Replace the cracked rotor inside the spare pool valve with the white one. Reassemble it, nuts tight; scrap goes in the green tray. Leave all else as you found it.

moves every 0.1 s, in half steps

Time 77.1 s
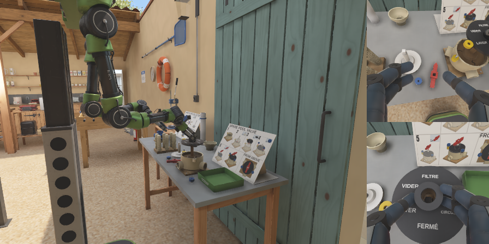C509 R513575568557574535552500414036t500474645i512527646m488527647e426529477 L467570608569571514520500402048t500533645i512468647m488468647e361528559

R512458422500510500500
R519478391500514500500
R524492371500518500500
R524498364500520500500
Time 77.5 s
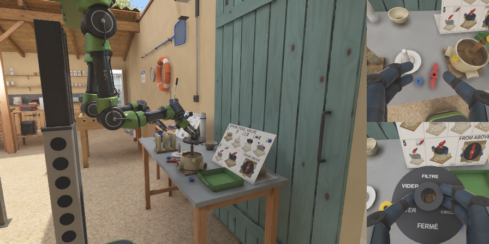C509 R516569553559575531546500411036t500474645i512527646m488527647e420530471 L467570608569571514520500402048t500533645i512468647m488468647e361528559

R525500363498520499500
R526500361498520499500
R526500361498520499500
R526500361500520500500 L507502490
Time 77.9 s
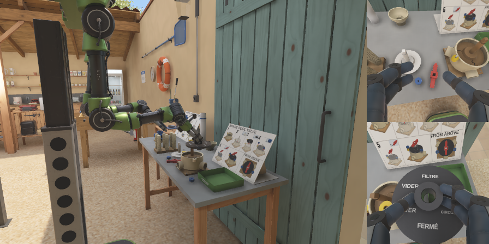C509 R521570529562575524535500406036t500474645i512527646m488527647e412530467 L467570608569571514520500402048t500533645i512468647m488468647e361528559

R525500363500520500500 L520506474
R525502363498520499500 L539512450500498500500
R525502363498520499500 L561518426500496500500
R526502361498520499500 L574524410501496498500
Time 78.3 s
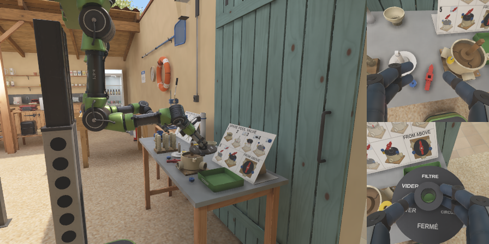C509 R526570506564575517525500403036t500474645i512527646m488527647e409529468 L472572601569571515521500402048t500533645i512468647m488468647e360528561

R526500361500520500500 L581528400501496498500
R525500363500520500500 L584528397501496498500
R523500366498520499500 L585528395501496498500
R521500381498516499500 L585528395499496497500
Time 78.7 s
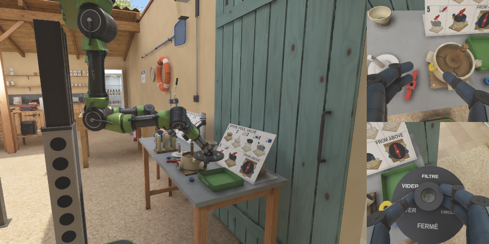C509 R530571483566575510514501401036t500474645i512527646m488527647e410529469 L487577585569571517524501403048t500533645i512468647m488468647e362529567

R516498402498514499500 L583526399499496497500
R512498433 L572524409499496497500
R504498465 L558518427
L538512449
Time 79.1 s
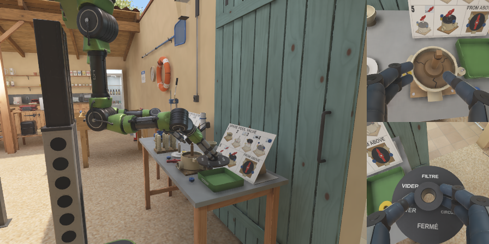C509 R533571470566575506508500400036t500474645i512527646m488527647e413530469 L500581569569570519526501403048t500533645i512468647m488468647e371530570

R497496497498502499500 L521506472
hold
hold
R497498501 L497498501
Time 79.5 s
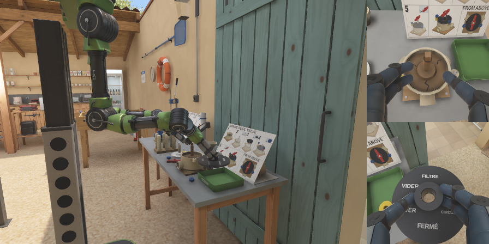C509 R533571469567574505508500400036t500474645i512527646m488527647e413530470 L503582566569570519526500403048t500533645i512468647m488468647e374530570

hold
hold
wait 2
L497498503
hold
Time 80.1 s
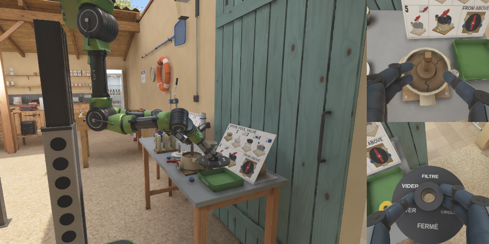C509 R533571469567574505508499400036t500474645i512527646m488527647e413530470 L503582566569570519526500403048t500533645i512468647m488468647e374530570

Rt500515496i500486496m500486496
hold
hold
L506508502t500495500i500505500m500505500
L514516504
